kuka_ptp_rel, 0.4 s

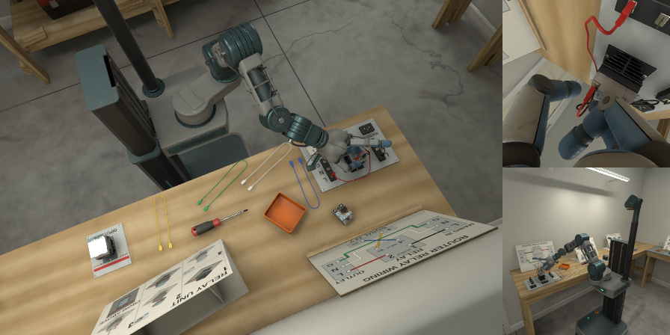R joints -19 101 32 102 -40 8 -123, 495 -421 966, 69 -37 -63, 49 87 2, 21, tips 0 -23 157, -24 0 99, 0 18 158, -126 0 136. Torso joints 574. Base. Camera 77 -739 1996, 8 38 -92, 93 -37 -7

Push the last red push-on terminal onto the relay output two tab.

PTP_REL {A1 -6.49, A2 -7.57, A3 -5.04, A4 2.35, A5 24.95, A6 -2.68, A7 21.34}
GRIP(20.7)
